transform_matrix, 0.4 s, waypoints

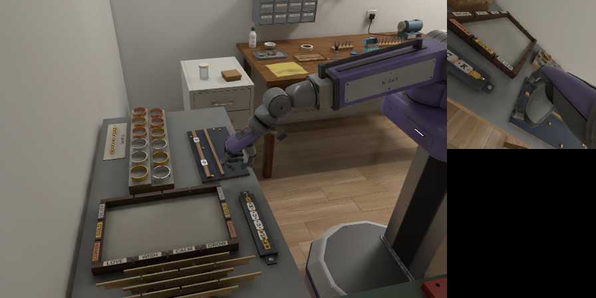R 654 49 41, 0 1 -100, 100 8 0, 2, tips 18 32 104, 18 64 105, 7 36 86, -8 31 78, -18 32 71. Base. Camera 808 822 652, -12 -82 -56, -99 15 -1
matrix: -0.082 0.997 0.003 0.654 0.997 0.082 0.008 0.049 0.008 0.004 -1.000 0.041; gripper: 0.002; thumb: 0.018 0.032 0.104; index: 0.018 0.064 0.105; middle: 0.007 0.036 0.086; ring: -0.008 0.031 0.078; little: -0.018 0.032 0.071
base: 0.000 0.000 0.000

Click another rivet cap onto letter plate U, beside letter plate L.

matrix: -0.052 0.999 -0.003 0.662 0.999 0.052 0.002 -0.053 0.002 -0.002 -1.000 0.036; gripper: 0.003; thumb: 0.017 0.032 0.104; index: 0.018 0.063 0.104; ring: -0.008 0.031 0.077
base: -0.001 -0.001 0.000
